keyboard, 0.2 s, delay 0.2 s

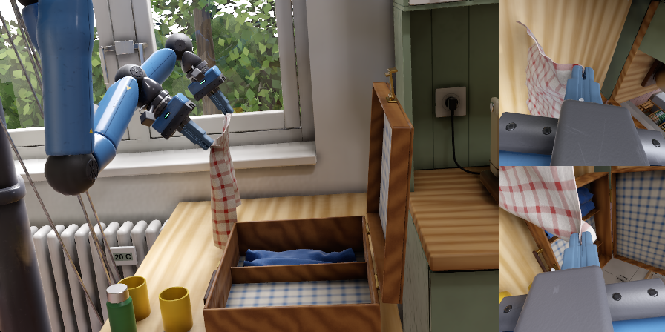R -134 360 1435, 71 70 -13, 69 -72 -7, 3. L -96 359 1776, 52 85 -6, 85 -52 -10, 2. Base. Camera 659, -3 28 96, 100 10 0

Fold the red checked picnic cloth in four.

R> a4 f2 s2 j1 z2 L> a4 f1 w1 j1 x2
